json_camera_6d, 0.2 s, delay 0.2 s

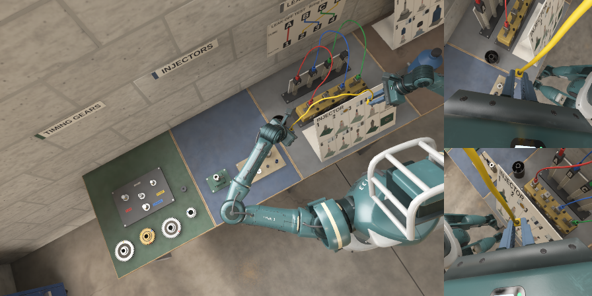R 608 -193 1209, -39 26 88, 2 -96 29, 14. L 276 -68 1224, 51 -9 86, 66 68 -32, 14. Base. Camera 1535, -14 -28 -95
{"right": {"position": [0.608, -0.193, 1.209], "rotation": [-0.919, -0.130, -0.371, 0.020, -0.958, 0.286], "gripper": 0.014}, "left": {"position": [0.276, -0.068, 1.224], "rotation": [0.557, -0.725, -0.404, 0.658, 0.683, -0.317], "gripper": 0.014}, "base": [0.000, 0.000, 0.000]}

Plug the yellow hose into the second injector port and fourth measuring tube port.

{"right": {"position": [0.608, -0.193, 1.209], "rotation": [-0.919, -0.129, -0.373, 0.019, -0.958, 0.284], "gripper": 0.000}, "left": {"position": [0.276, -0.069, 1.224], "rotation": [0.557, -0.726, -0.403, 0.658, 0.682, -0.317], "gripper": 0.000}, "base": [0.016, -0.065, 0.035]}
